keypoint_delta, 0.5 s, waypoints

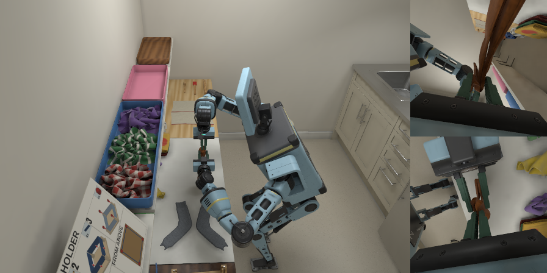R 10 1058 1243, 1 100 -1, -100 1 -3, 5. L 7 1083 1223, -4 0 100, -100 1 -4, 28. Base. Camera 1348, 1 62 78, 100 -2 0

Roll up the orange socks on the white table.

R500500500505500500496500500 L501500499504500501492500501 B500500500
